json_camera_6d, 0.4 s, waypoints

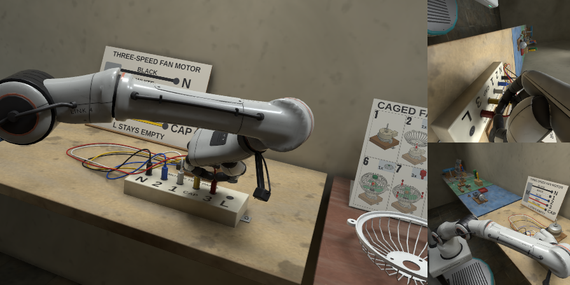R 5 79 896, 7 46 89, -96 -20 18, 0, tips 25 56 154, 28 77 156, 9 63 92, -14 60 81, -31 59 74. Base. Camera 444, 13 -94 -33
{"arm": {"position": [0.005, 0.079, 0.896], "rotation": [-0.256, 0.867, -0.428, -0.964, -0.196, 0.180], "gripper": 0.000, "thumb": [0.025, 0.056, 0.154], "index": [0.028, 0.077, 0.156], "middle": [0.009, 0.063, 0.092], "ring": [-0.014, 0.060, 0.081], "little": [-0.031, 0.059, 0.074]}, "base": [0.000, 0.000, 0.000]}

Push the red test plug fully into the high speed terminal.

{"arm": {"position": [-0.002, 0.080, 0.870], "rotation": [-0.254, 0.867, -0.428, -0.964, -0.194, 0.180], "gripper": 0.025, "thumb": [0.023, 0.035, 0.156], "index": [0.023, 0.098, 0.157], "middle": [0.009, 0.063, 0.104], "ring": [-0.014, 0.057, 0.094], "little": [-0.031, 0.057, 0.082]}, "base": [0.000, 0.000, 0.000]}
